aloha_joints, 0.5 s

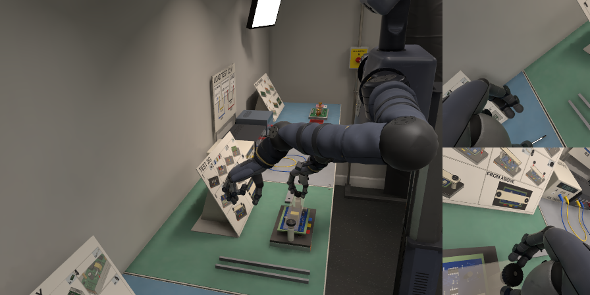R joints -9 14 -50 119 -36 -101 82, 316 -102 103, 0 -1 -100, 78 -63 0, 34, tips 15 22 124, 24 72 125, 6 72 126, -10 42 56, -22 41 51. L joints 76 95 -91 134 51 -52 53, 409 360 312, 0 0 -100, -100 0 0, 40, tips 15 -19 124, 24 -74 125, 6 -75 125, -10 -40 66, -21 -39 60. Torso joints 930. Base. Camera 170 1248 822, 30 -88 -36, -95 -30 -5
[1.329, 1.661, -1.592, 2.347, 0.889, -0.912, 0.923, 0.42, 0.015, -0.019, 0.124, 0.024, -0.074, 0.125, 0.006, -0.075, 0.125, -0.010, -0.040, 0.066, -0.021, -0.039, 0.060, -0.150, 0.237, -0.869, 2.075, -0.627, -1.759, 1.439, 0.36, 0.015, 0.022, 0.124, 0.024, 0.072, 0.125, 0.006, 0.072, 0.126, -0.010, 0.042, 0.056, -0.022, 0.041, 0.051, 0.930, 0.000, 0.000, 0.000]

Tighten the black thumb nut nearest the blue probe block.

[1.327, 1.660, -1.593, 2.346, 0.886, -0.910, 0.925, 0.42, 0.015, -0.019, 0.124, 0.024, -0.075, 0.125, 0.006, -0.075, 0.125, -0.010, -0.040, 0.066, -0.021, -0.039, 0.060, 0.056, 0.765, -1.037, 2.225, -0.045, -1.090, 0.829, 0.37, 0.015, 0.022, 0.124, 0.024, 0.072, 0.125, 0.006, 0.073, 0.126, -0.010, 0.040, 0.062, -0.021, 0.039, 0.058, 0.931, 0.000, 0.000, 0.000]
